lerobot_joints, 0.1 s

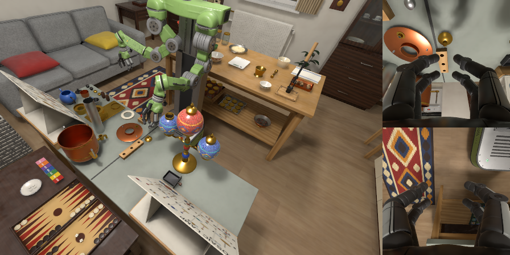R joints 70 -49 87 73 123 144 -42, 185 -483 59, 0 0 -100, -8 100 0, 65, tips 18 -40 146, 18 40 146, -18 40 146, -18 -40 146. L joints 3 -12 73 58 144 117 44, 600 207 132, 42 -4 -91, 9 100 0, 24, tips 19 20 146, 18 -20 146, -18 -20 147, -18 20 146. Torso joints 608. Base. Camera 1095 759 883, -60 -34 -72, -57 81 10
{"right_j1.pos": 70.1, "right_j2.pos": -49.1, "right_j3.pos": 87.4, "right_j4.pos": 72.8, "right_j5.pos": 123.0, "right_j6.pos": 144.2, "right_j7.pos": -41.6, "right_grip.pos": 51, "right_thumb_x.pos": 18.4, "right_thumb_y.pos": -40.3, "right_thumb_z.pos": 146.5, "right_index_x.pos": 18.4, "right_index_y.pos": 40.3, "right_index_z.pos": 146.5, "right_middle_x.pos": -18.4, "right_middle_y.pos": 40.2, "right_middle_z.pos": 146.4, "right_ring_x.pos": -18.4, "right_ring_y.pos": -40.4, "right_ring_z.pos": 146.5, "left_j1.pos": 2.6, "left_j2.pos": -11.6, "left_j3.pos": 73.1, "left_j4.pos": 58.1, "left_j5.pos": 144.2, "left_j6.pos": 116.6, "left_j7.pos": 43.9, "left_grip.pos": 19, "left_thumb_x.pos": 18.5, "left_thumb_y.pos": 19.8, "left_thumb_z.pos": 146.3, "left_index_x.pos": 18.4, "left_index_y.pos": -20.0, "left_index_z.pos": 146.3, "left_middle_x.pos": -18.4, "left_middle_y.pos": -19.6, "left_middle_z.pos": 146.7, "left_ring_x.pos": -18.4, "left_ring_y.pos": 19.8, "left_ring_z.pos": 146.4, "t1.pos": 608.1, "forward.pos": 0.0, "left.pos": 0.0, "turn_left.pos": 0.0}

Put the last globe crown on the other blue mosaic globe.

{"right_j1.pos": 70.1, "right_j2.pos": -49.1, "right_j3.pos": 87.4, "right_j4.pos": 72.9, "right_j5.pos": 123.0, "right_j6.pos": 144.2, "right_j7.pos": -41.6, "right_grip.pos": 52, "right_thumb_x.pos": 18.4, "right_thumb_y.pos": -40.5, "right_thumb_z.pos": 146.5, "right_index_x.pos": 18.4, "right_index_y.pos": 40.6, "right_index_z.pos": 146.5, "right_middle_x.pos": -18.4, "right_middle_y.pos": 40.5, "right_middle_z.pos": 146.4, "right_ring_x.pos": -18.4, "right_ring_y.pos": -40.2, "right_ring_z.pos": 146.5, "left_j1.pos": 2.0, "left_j2.pos": -10.5, "left_j3.pos": 67.9, "left_j4.pos": 58.2, "left_j5.pos": 147.3, "left_j6.pos": 110.8, "left_j7.pos": 47.0, "left_grip.pos": 19, "left_thumb_x.pos": 18.5, "left_thumb_y.pos": 19.7, "left_thumb_z.pos": 146.3, "left_index_x.pos": 18.4, "left_index_y.pos": -20.0, "left_index_z.pos": 146.2, "left_middle_x.pos": -18.4, "left_middle_y.pos": -19.6, "left_middle_z.pos": 146.5, "left_ring_x.pos": -18.4, "left_ring_y.pos": 19.3, "left_ring_z.pos": 146.5, "t1.pos": 608.1, "forward.pos": -0.1, "left.pos": 0.0, "turn_left.pos": 0.0}
